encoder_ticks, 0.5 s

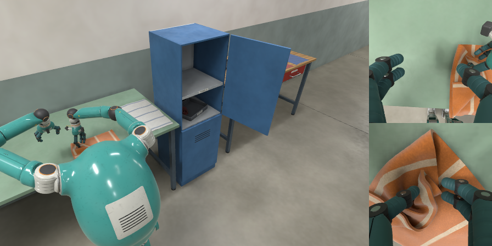R joints 110 26 -81 53 -82 82 -89, 605 -4 833, -5 6 -100, 74 -67 -8, 32, tips 0 -25 146, 12 24 147, -12 24 146. L joints 118 68 -77 111 -101 81 -18, 570 156 1001, 47 1 -88, 1 -100 -1, 79, tips 0 49 145, 12 -48 147, -12 -48 147. Torso joints 409. Base. Camera -829 191 1908, 64 -50 -58, -61 -79 0
3299,2349,1123,2647,1112,2986,1039,32,0,-25,146,12,24,147,-12,24,146,3391,2821,1170,3309,900,2969,1842,79,0,49,145,12,-48,147,-12,-48,147,409,0,0,2048

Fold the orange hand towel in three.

3298,2349,1122,2648,1111,2985,1039,22,0,-20,146,12,19,147,-12,20,146,3391,2821,1170,3309,900,2968,1842,80,0,49,145,12,-48,147,-12,-48,146,409,0,0,2048
